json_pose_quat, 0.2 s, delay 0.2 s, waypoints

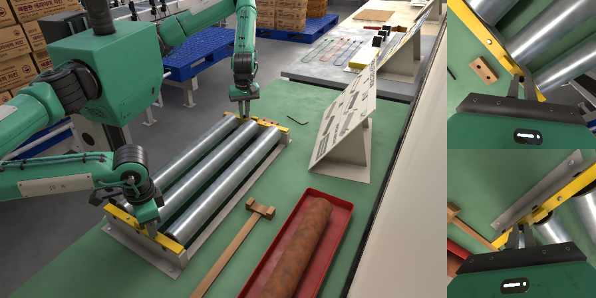R 465 -433 926, 0 0 -100, -77 64 0, 11. L 482 172 925, 0 -1 -100, -85 -53 0, 12. Base. Camera 856 -779 1517, -36 72 -59, 91 41 -6
{"right": {"position": [0.465, -0.433, 0.926], "rotation": [0.001, -0.425, 0.905, 0.002], "gripper": 0.011}, "left": {"position": [0.482, 0.172, 0.925], "rotation": [0.003, 0.874, -0.485, 0.002], "gripper": 0.012}, "base": [0.000, 0.000, 0.000]}

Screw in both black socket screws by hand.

{"right": {"position": [0.464, -0.434, 0.926], "rotation": [0.000, 0.056, 0.998, 0.001], "gripper": 0.000}, "left": {"position": [0.482, 0.174, 0.925], "rotation": [-0.001, 0.543, -0.840, -0.001], "gripper": 0.000}}
